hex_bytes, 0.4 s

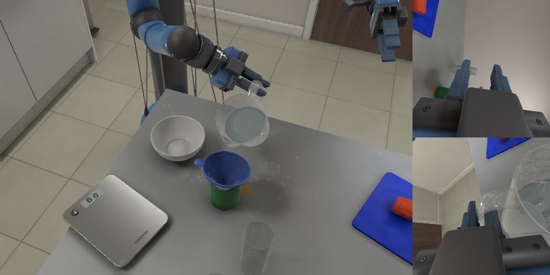R 138 633 713, 86 50 -13, -41 50 -76, 14. L 421 531 727, -7 26 -96, -19 -95 -24, 36. Camera 1760, 0 75 66, 100 0 0

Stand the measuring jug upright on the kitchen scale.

70491359460684175EFFF7FF8008018008008009D4
